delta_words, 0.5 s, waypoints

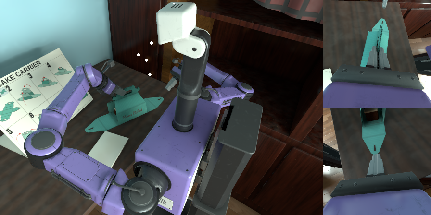R 85 696 974, -59 64 -49, -64 0 77, 0. L -147 606 795, 54 71 46, 64 0 -77, 8. Base. Camera 1525, 4 66 75, 100 -7 0

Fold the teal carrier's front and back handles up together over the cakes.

R right 0 open 1 L left 5 down 1 away 7 tipaway 0 close 2 B500500500
